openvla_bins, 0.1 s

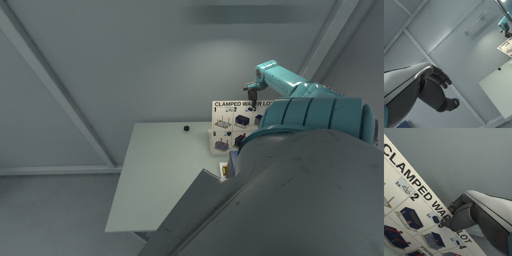R 310 -118 840, 19 82 55, -2 -55 83, 0, tips 16 40 124, 21 51 125, 5 53 125. L -389 364 184, -2 2 100, 9 100 -2, 40, tips 15 -20 124, 22 -74 125, 4 -74 125. Base. Head -54 49. Camera 1519, 0 -66 -75

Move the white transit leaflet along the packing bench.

128 128 128 128 128 128 0 128 128 128 128 128 128 128 128 128 128 128 128 128 128 128 106 128 128 128 128 128 128 128 128 128 128 128 128 128 128
